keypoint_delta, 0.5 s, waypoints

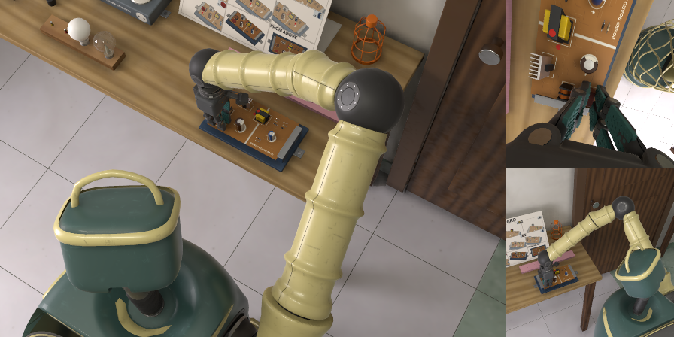R -158 1502 826, 1 100 -1, -52 0 -85, 11. Camera 2360, -4 91 42, 100 5 0

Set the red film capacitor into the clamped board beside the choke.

R499502500508501513493501489
